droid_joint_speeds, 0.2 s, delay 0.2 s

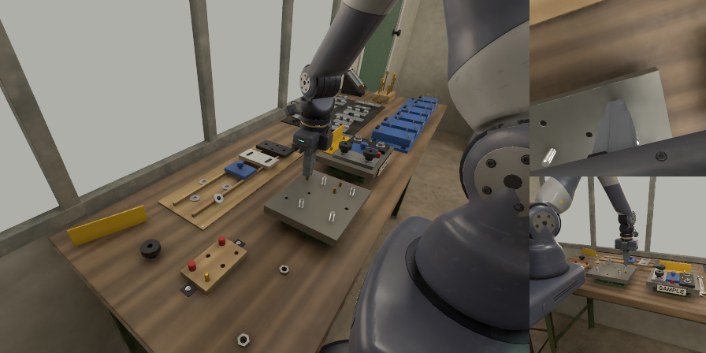R joints 30 43 102 0 35 -30, 403 -198 76, 1 0 -100, -1 -100 0, 0. Torso joints 536. Base. Camera 157 352 438, 48 -69 -54, -81 -58 2

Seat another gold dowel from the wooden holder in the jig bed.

[-0.04, -0.32, 0.03, 0.00, 0.28, 0.04, 1.00, 0.001, 0.000, 0.000, 0.00]
